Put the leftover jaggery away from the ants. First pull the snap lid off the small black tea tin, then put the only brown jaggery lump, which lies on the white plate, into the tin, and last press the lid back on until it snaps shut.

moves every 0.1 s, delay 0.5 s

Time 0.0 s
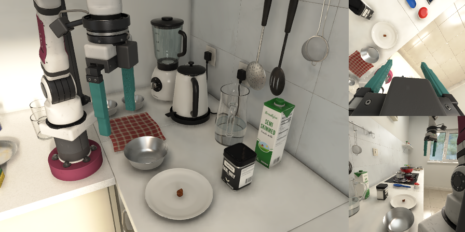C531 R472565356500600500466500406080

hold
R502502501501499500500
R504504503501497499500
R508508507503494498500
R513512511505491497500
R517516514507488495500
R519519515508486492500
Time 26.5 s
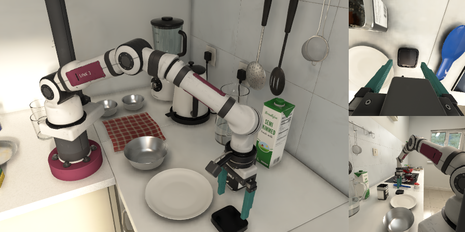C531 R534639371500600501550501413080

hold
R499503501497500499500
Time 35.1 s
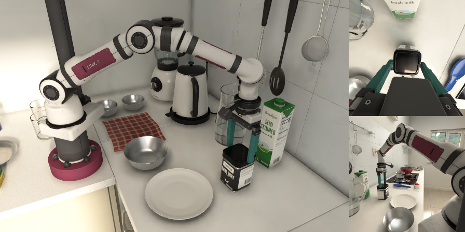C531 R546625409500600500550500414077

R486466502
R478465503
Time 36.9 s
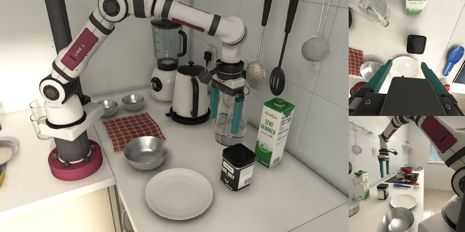C531 R532602411500600500550500414080

hold
hold
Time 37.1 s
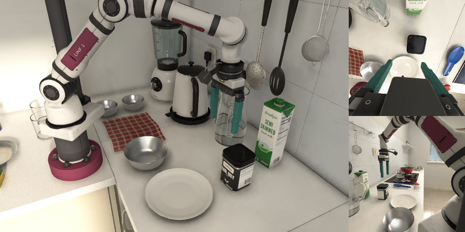C531 R532602411500600500550500414080

done
